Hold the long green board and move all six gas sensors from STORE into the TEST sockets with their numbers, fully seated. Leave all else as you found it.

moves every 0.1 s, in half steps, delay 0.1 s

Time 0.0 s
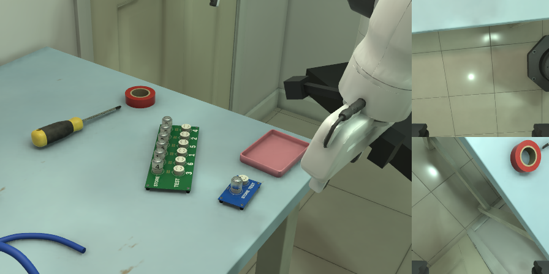C533 R498611558482590460409470471080e605501574 L546613406479597512563504578080e652524458

hold
Le502482480
Le507456446
Le508446424
Le509448418
Le507456418
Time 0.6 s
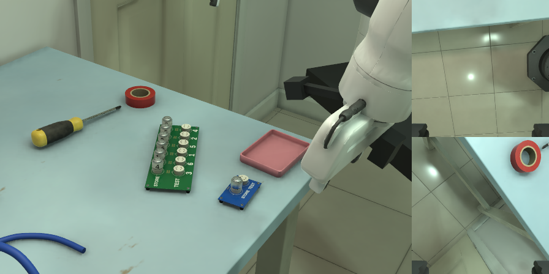C533 R498611558482590460409470471080e605501574 L546613406480597512563504578080e654514444

L500502500e507464420
Le505470421
Le506476424
Le505482429
Le504488442
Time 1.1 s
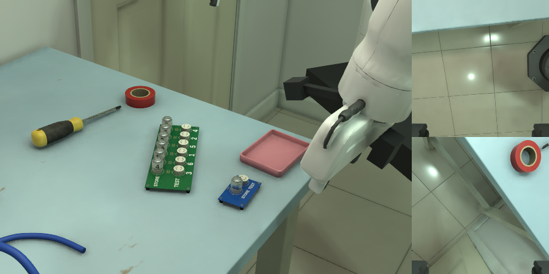C533 R498611558482590460409470471080e605501574 L546613406479597512563504578080e655506423

hold
hold
hold
R500500500
hold
R500500500 L500500500500502500460
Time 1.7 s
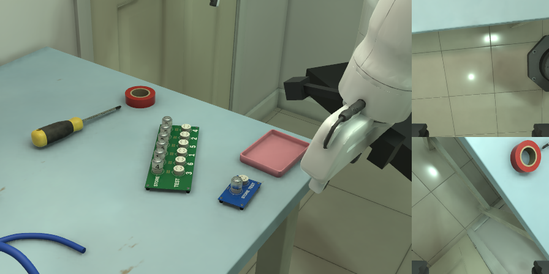C533 R498611558482590460409470471080e605501574 L546613406479597512563504578080e656506419

R500500498 L500500502500504500460
R499500494 L497500505500510498460
R499500487 L492500509498518498500
R499500484 L490500510497524497460
R498500479 L489498514497532497466
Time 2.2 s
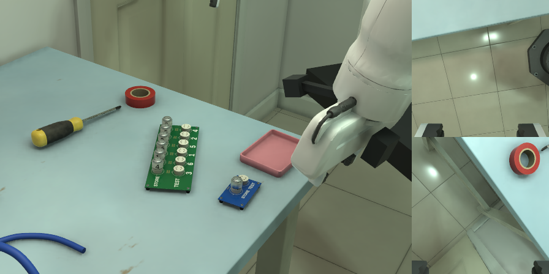C533 R498611556482590460409470472080e605501573 L544613407482598513573504568038e654506421

R497500475 L488500518497540497500
R498500471 L483500521497546497500
R499500467 L481500522495552497500
R497500465 L478500524495558497500
R496500460 L478500526495562497500
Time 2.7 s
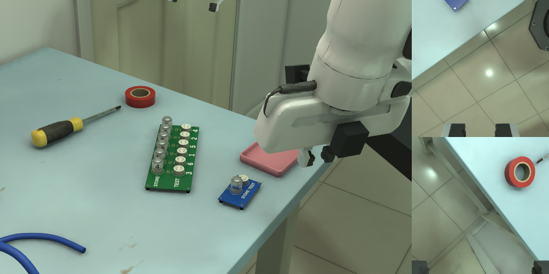C533 R498611547483590460409470471080e604501572 L540613413492599515596503527022e648510426

R497500458500498500500 L475500529492566498500
R497502454502492500500 L473500531492570500500
R497506454504484501500 L472504533492574500500
R498510453506474499500 L471506533491578502500e475520523
R496514450508464500500 L468508534491580504500e477520522
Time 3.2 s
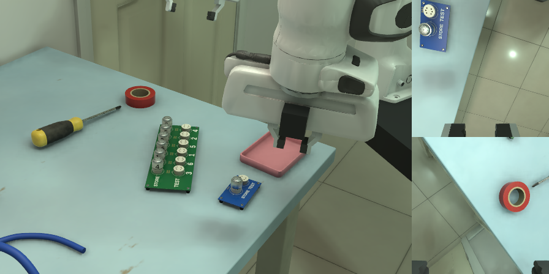C533 R497612535487591462413471460080e599502570 L532614422501600508590502457022e640515431

R496518450512456503500 L468510534491582506500e478518516
R497520448513448505500 L468512534492584509500e481518512
R499522449515440505500 L467514538494586509500e481516510
R498526451515434507500 L467516538496586509500e480516506
R498528451514430509500 L466518536498586510500e481516504
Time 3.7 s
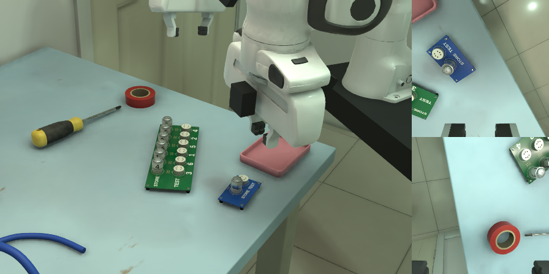C533 R496618521502596472448477418080e588504566 L523617432498600501528502404022e634520434

R496528450514428513500 L465518538499586512500
R496528452513424517500 L467520538499584512500
R496530452510422519500 L468520536502582511500
R496530452508422520500 L468522536504582511500
R496530454504422521500 L468522534506580509500
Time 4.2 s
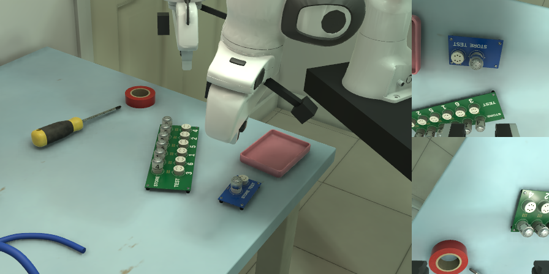C533 R495626508503599485515484402080e580507561 L515622442492600505455501411022e629524434

R497528454499422522500 L472520537509576508500
R495530458497424522500 L472520535509574508500e471528492
R496528460494428519500 L473520531509570506500
R497526465490434516500 L475520529509566504500
R497524467490438516500 L478520526509562504500
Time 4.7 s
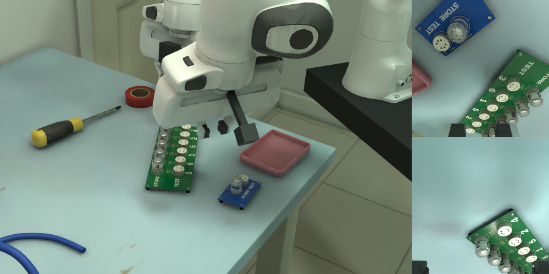C533 R494634495495598481583494445080e570513557 L506629452495598519404501471022e619533430

R496520472489444514500 L480518526508556502500
R497518477490452510500 L480516524508550502500
R498516479491460506500 L484514519506544501500
R500512482493468505500 L486514516506538499500
R498508489493478505500 L489510514506530499500
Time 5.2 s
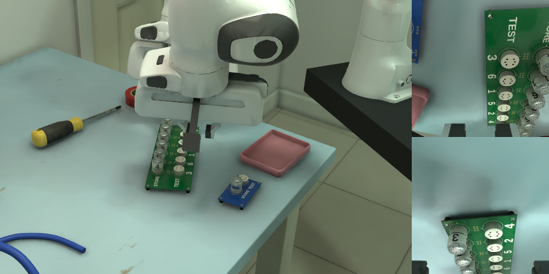C533 R494639489497596472599499485080e563516559 L502633458504597524401500515022e612542427

R499506494496488501500 L492510509504524499500
R500502498498496500500 L494506507502516498500
L497504505502508500500
hold
L500500500500500500500
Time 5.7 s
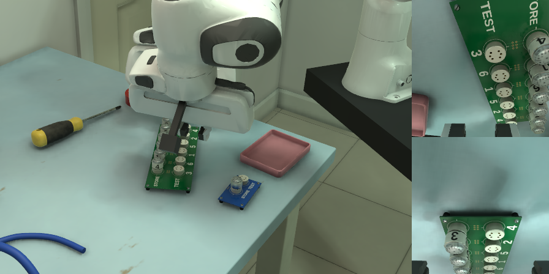C533 R493640488498595469600500494080e561518561 L500635460509596526405500532022e608548426

hold
L500500500
Re494502509
Re485506523
Re478512536
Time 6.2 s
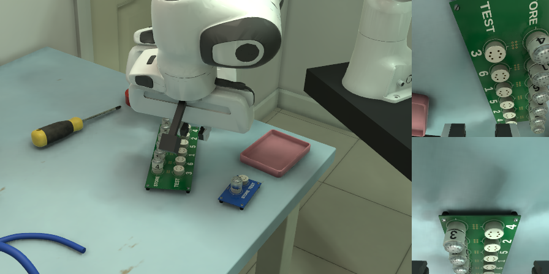C533 R494640488498595469600500493080e560518561 L500635460509596526405500532022e608548426

Re475514542
Re474518546
Re473520547
Re473524549
R500502500e473528551
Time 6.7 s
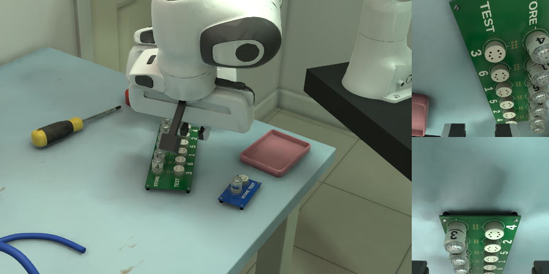C533 R494639488498595470600500493080e553523574 L500634460509596526405500532022e608548426

Re472532553
Re472536555
Re471542559
Re472548562
Re472554562
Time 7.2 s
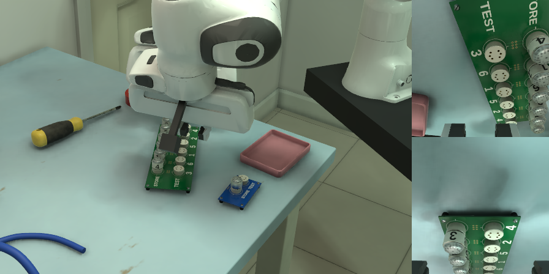C533 R494640488498595470600500493080e545533589 L500635460509596526405500532022e608548426

R500500500e474562562
Re477570560
Re484556546
hold
hold
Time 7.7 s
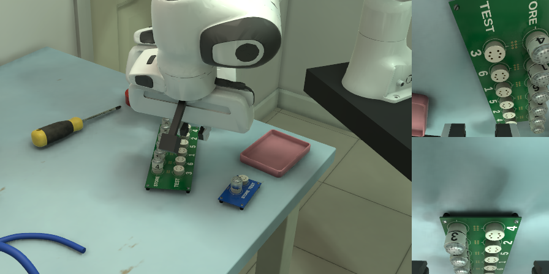C533 R493640488498595469600500493080e541547601 L500634460509596526405500532022e608548426

hold
hold
R499500494490500500500
R499504487481500502500
R497524483481500502500
R499540475485500501500
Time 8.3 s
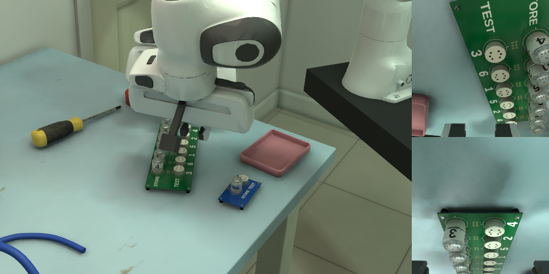C533 R493640487497593463600500493080e540549603 L500635460509596526405500532022e608548426

R499544477e478540487
R499536485e484530488
R499520494498500500500e491512492
Re498502498
R500500500
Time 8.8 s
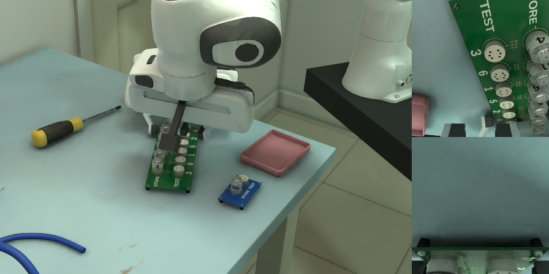C533 R493649482497590456600500493080e536558600 L500635460509596526405500532022e608548426

R500500500500500500482
R500500500
hold
hold
R502500500
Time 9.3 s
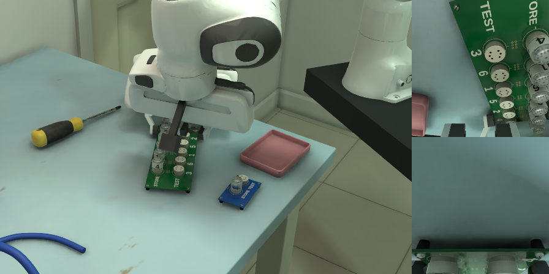C533 R493649482497590456600499493074e536558600 L500635460509596526405500532022e608548426

R508498500500502502500
R517498497500506502500 L500500502
R527498498500508500500 L494500509
R533500497500508498500 L486504516
R529500498500508500500 L480516524
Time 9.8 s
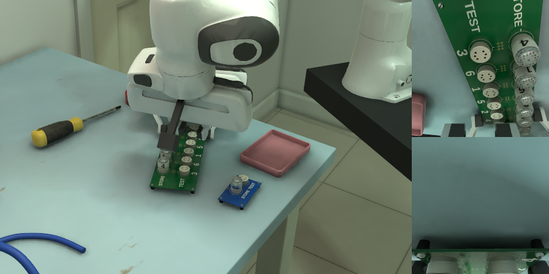C533 R497649482495590456599500488074e536554599 L499635461509596526405500532022e608549426

R523500497500506500500 L475526529
R512502501 L478528528
R502504500 L483522521
L492514510
hold
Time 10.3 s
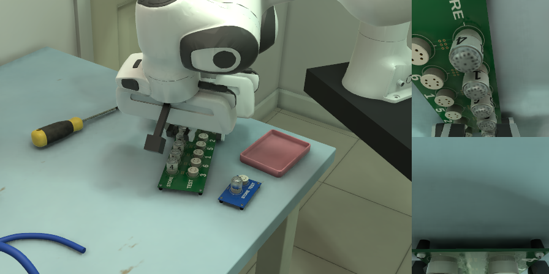C533 R502649481494590457599499484074e537551598 L494640468509596526405500532022e604562429

hold
hold
R500504500 L500506498500502500500
R500506502 L498510498
R500508502 L500516498
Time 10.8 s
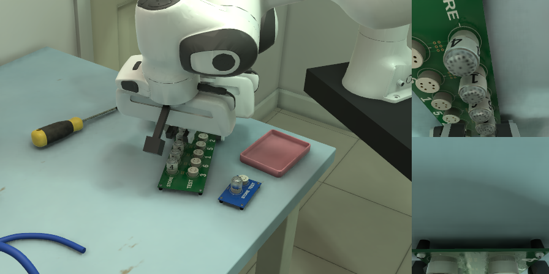C533 R502649481494590457599499485074e537551598 L494641468509596526406500533022e603563429

R500512502 L500518500
R500514502 L500516500
R500516502e496512501 L500510500
L498504500
hold
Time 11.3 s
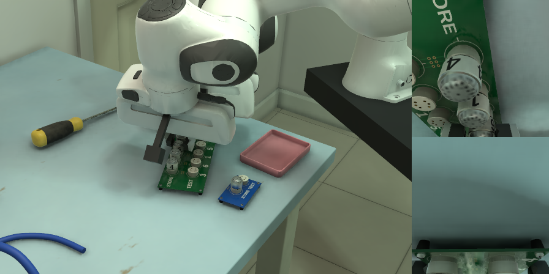C533 R502649481494590456599499485074e537552598 L494645468509596526406500533022e603566429

hold
L500498500500500500477
hold
hold
hold
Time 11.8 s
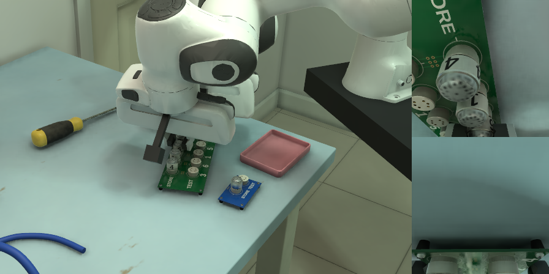C533 R502649481494590456599499485074e537552598 L494645468509596526406500533018e603566429

hold
R500522502 L498500500
R502526502 L498498500
R502528502 L498492500
L498488500
L498478500
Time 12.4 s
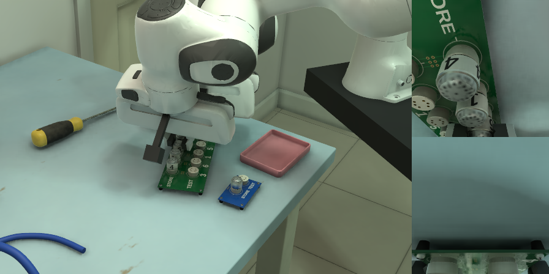C533 R502649481493589456599500485074e537552598 L494645468509596526406500533018e603566429

R500524502 L498468500
R500516502 L498466500
R500506502 L500482500
L502498500
R500504502
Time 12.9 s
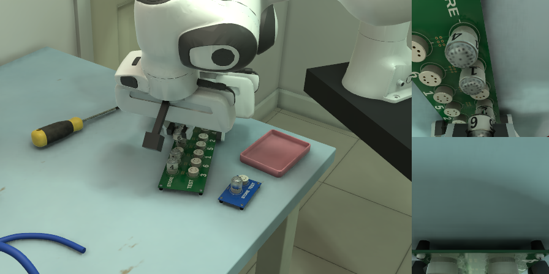C533 R502649481493589456599500485074e537552598 L494639468509596526406500533018e603563428

L500500500
hold
R500504502502500500510 L500500500500498500500
R500502502 L500500498500490500500
R500500502 L503500495500480500500e510474508
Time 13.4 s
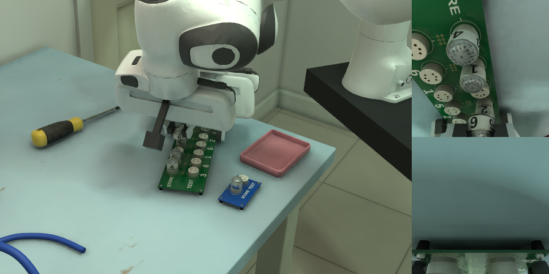C533 R502649481493590456599500485074e537552598 L494639468509596526405500531018e604562428

L508500493500464500500
L510500492500448500500
L511500488500434500500
L511500486498426500500
R501500504 L513498486498420500500
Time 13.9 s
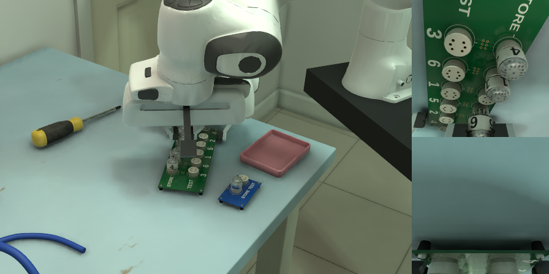C533 R502649482493590457599500485080e537551598 L496639465496596528401501483018e608551431

R502500511 L514500484500418500500
R502498519 L514500484500420500500e529472535
R503500523 L513500486498424500500e528482541
R504500519 L513498488498432500500e523488536
R503500513500500500482 L509502488498444500500e518494530
